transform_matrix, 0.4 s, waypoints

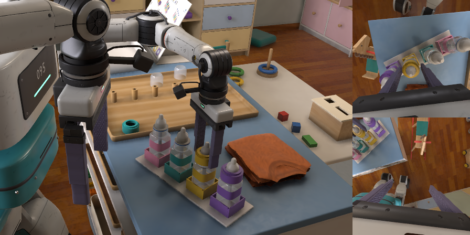R 301 -219 323, 0 0 -100, 0 -100 0, 128. L 510 119 122, 0 0 -100, -49 87 0, 66. Base. Camera 452 -757 760, -2 85 -52, 100 6 5
right matrix: 1.000 0.000 0.001 0.301 0.000 -1.000 0.002 -0.219 0.001 -0.002 -1.000 0.323; gripper: 0.128
left matrix: -0.874 -0.485 0.002 0.510 -0.485 0.874 -0.001 0.119 -0.001 -0.002 -1.000 0.122; gripper: 0.066
base: 0.000 0.000 0.000

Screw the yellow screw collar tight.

left matrix: -0.205 -0.979 0.001 0.510 -0.979 0.205 0.001 0.117 -0.001 -0.001 -1.000 0.123
